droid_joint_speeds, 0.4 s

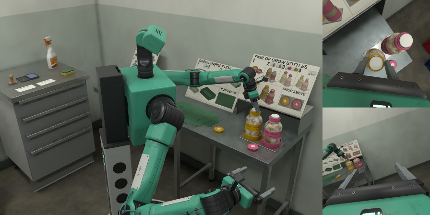R joints -36 27 82 117 122 -72 136, 273 -616 265, 94 32 -7, 31 -94 -12, 110. L joints 76 15 -66 87 -120 95 46, 677 -7 191, 32 -10 -94, -31 -95 0, 53. Torso joints 605. Base. Camera -286 -1327 968, 27 86 -44, 95 -31 -2

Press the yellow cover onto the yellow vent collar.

[0.00, 0.00, 0.00, 0.00, 0.00, 0.00, 0.00, 0.00, 0.00, 0.02, 0.01, 0.06, 0.01, 0.03, 0.03, 0.52, 0.000, 0.000, 0.000, 0.000]
